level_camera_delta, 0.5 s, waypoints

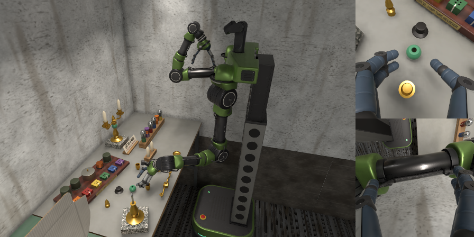R 171 465 1608, 0 100 0, -96 0 28, 126, tips 0 -75 146, 12 74 147, -12 74 147. L -228 982 1019, -69 71 -14, -20 0 98, 55, tips 0 37 145, 12 -36 146, -12 -36 146. Base. Camera 1854, 0 49 87, 100 1 0

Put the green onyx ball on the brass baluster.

R500500500500500500500 L461549491500500500501t500500500i500500500m500500500 B500500500
